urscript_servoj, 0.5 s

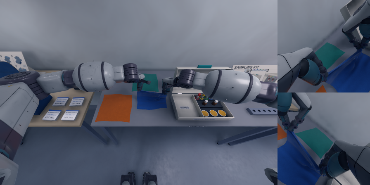R joints 82 62 -90 122 43 -59 59, 605 -207 116, -3 0 -100, 97 22 -3, 0, tips 20 48 154, 32 61 155, 6 60 154. L joints 83 37 -87 118 40 -76 69, 613 -7 148, -2 1 -100, -96 27 2, 0, tips 19 -51 153, 30 -59 154, 7 -62 155. Torso joints 547. Base. Head 0 50. Camera 134 0 672, 64 0 -77, 0 -100 0
servoj([1.4387, 1.0797, -1.5706, 2.1252, 0.7476, -1.0306, 1.0382]) # right
rq_move(255) # right
set_thumb([0.020, 0.048, 0.154]) # right
set_index([0.032, 0.061, 0.155]) # right
set_middle([0.006, 0.060, 0.154]) # right
servoj([1.4551, 0.6494, -1.5180, 2.0628, 0.6962, -1.3224, 1.2096]) # left
rq_move(255) # left
set_thumb([0.019, -0.051, 0.153]) # left
set_index([0.030, -0.059, 0.154]) # left
set_middle([0.007, -0.062, 0.155]) # left
set_torso([0.547])
set_base([0.000, 0.000, 0.0000])
set_head([-0.0003, 0.8731])

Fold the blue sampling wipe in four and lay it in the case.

servoj([1.4014, 1.0284, -1.5751, 2.0250, 0.7003, -0.9721, 1.0314]) # right
set_thumb([0.025, 0.081, 0.140]) # right
set_index([0.028, 0.041, 0.146]) # right
set_middle([0.007, 0.051, 0.149]) # right
servoj([1.4324, 0.6345, -1.5402, 1.9793, 0.6502, -1.2437, 1.1898]) # left
set_thumb([0.025, -0.081, 0.141]) # left
set_index([0.028, -0.042, 0.145]) # left
set_middle([0.007, -0.051, 0.149]) # left
set_base([0.000, 0.000, -0.0001])
set_head([-0.0016, 0.8731])
